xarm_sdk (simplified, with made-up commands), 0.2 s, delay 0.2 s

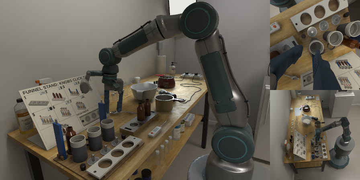R 544 39 157, 9 6 -99, 71 70 11, 38. Base. Camera 29 628 484, 50 -81 -29, -86 -52 -4
arm.set_servo_cartesian([544.2, 38.9, 156.9, 173.7, 1.2, 134.4])
arm.set_gripper_position(357)
base.move(0.0, 0.0, 0.0)

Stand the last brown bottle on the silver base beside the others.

arm.set_servo_cartesian([590.3, 127.5, 155.1, 173.1, 0.7, 131.2])
base.move(0.0, 0.2, 0.0)
